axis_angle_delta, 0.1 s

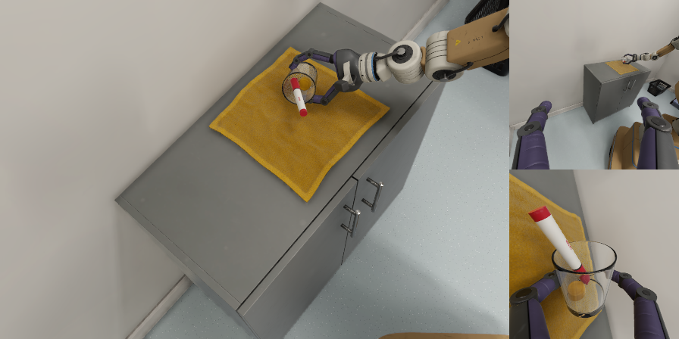R 427 -701 83, 91 -19 -37, 23 -53 82, 62, tips 0 -52 146, 0 26 147. L 444 312 336, 32 -87 -37, -91 -39 13, 126, tips 0 75 146, 0 -74 147. Camera 409 -43 908, 12 -46 -88, -99 -4 -11

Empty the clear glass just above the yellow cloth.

right position: 0.0 0.0 0.0; rotation: 0.18 0.48 -0.86 0.1; gripper: 4.7; thumb: 0.0 2.6 -0.2; index: 0.0 -3.6 -1.6
left position: 0.0 0.0 0.0; rotation: -0.62 -0.78 0.10 0.1
